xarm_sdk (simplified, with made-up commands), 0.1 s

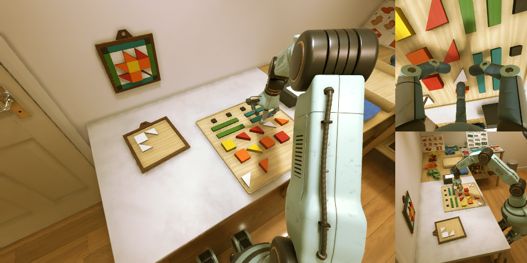R 444 -335 68, 0 1 -100, 73 -68 0, 36, tips 0 -29 135, 21 12 132, -22 12 132. Base. Camera 45 177 664, 58 -27 -77, -43 -90 0
arm.set_servo_cartesian([443.7, -335.0, 68.3, -179.8, -0.3, 47.2])
arm.set_gripper_position(216)
arm.move_thumb(0.0, -29.4, 134.7)
arm.move_index(20.8, 12.0, 131.8)
arm.move_middle(-21.7, 12.2, 131.9)
base.move(0.0, 0.0, 0.0)

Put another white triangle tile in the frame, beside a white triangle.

arm.set_servo_cartesian([431.7, -377.0, 55.3, -180.2, -0.5, 50.2])
arm.set_gripper_position(209)
arm.move_thumb(0.0, -24.4, 132.7)
arm.move_index(21.8, 12.6, 133.4)
arm.move_middle(-21.5, 12.5, 132.6)
base.move(-0.1, -0.1, 0.0)
